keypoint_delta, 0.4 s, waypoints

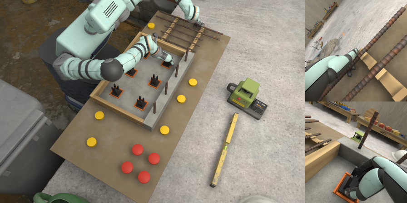R 86 979 782, 14 93 34, 87 5 -50, 25, tips 12 18 105, 18 55 106, 3 56 105. L 265 1011 1059, -5 99 -9, -48 -10 -87, 0, tips 54 -80 67, 20 -68 88, 4 -59 87. Base. Camera 1217, 0 88 47, 100 0 0

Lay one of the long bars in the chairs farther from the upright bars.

R500473500485498508515500491t500490500i500514500m500513500 L500499500501500500501500500t496498499i499510494m500506495
